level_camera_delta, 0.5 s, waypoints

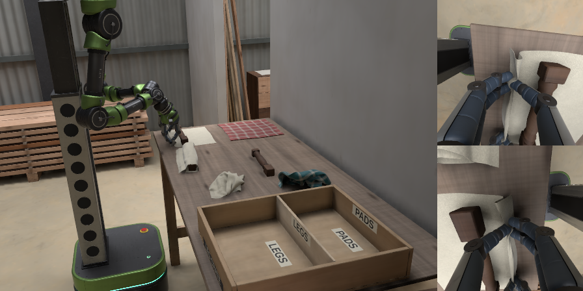R -263 661 1882, -2 100 -1, -97 -2 -26, 0, tips 0 -6 146, 12 6 147, -12 6 147. L -302 662 2038, -2 100 0, 97 2 26, 0, tips 0 7 146, 12 -4 147, -12 -5 147. Base. Camera 685, -2 35 94, 100 4 0

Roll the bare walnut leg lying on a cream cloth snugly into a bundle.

R521477506497500514500t500507497i500494498m500494498 L520478504496500514500t500492497i500508497m500505498 B500500500
